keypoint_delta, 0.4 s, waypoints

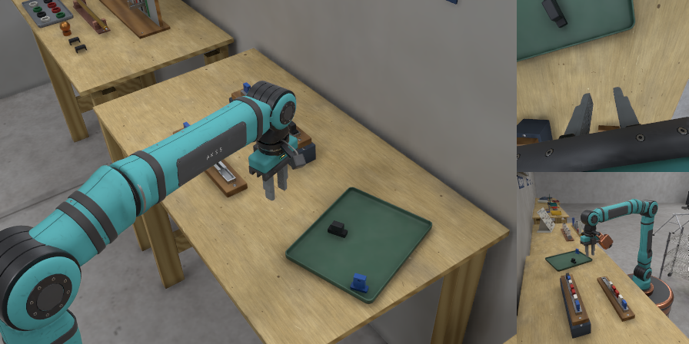R -29 842 933, -1 100 0, -66 0 -75, 32. Base. Camera 1827, -5 64 76, 100 8 0

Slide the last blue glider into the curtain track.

R598500371495499505508499496 B500500500
